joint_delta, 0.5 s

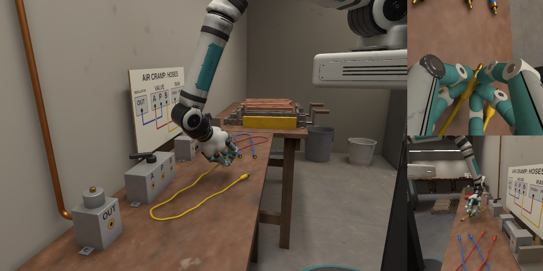R joints -41 67 91 147 -64 92, 440 163 68, -9 -73 -68, -92 32 -23, 15, tips 0 -18 143, 15 -4 142, 3 9 142, -10 16 144, -15 -9 145. Torso joints 812. Base. Camera -12 891 380, 58 -77 -27, -80 -60 -4

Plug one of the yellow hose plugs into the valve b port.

R500500500500500500503t500527481i467510471m482474471r522466466l535519465 B500500500
